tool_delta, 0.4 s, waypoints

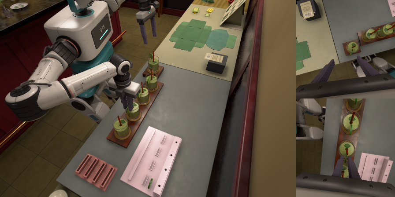R -114 631 475, 0 100 0, 91 0 -42, 18. L -1 536 937, 14 98 -10, -55 0 -84, 92. Camera 760, -2 77 64, 100 3 0

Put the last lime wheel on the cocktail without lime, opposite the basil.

R500499464500500500500 L500500500
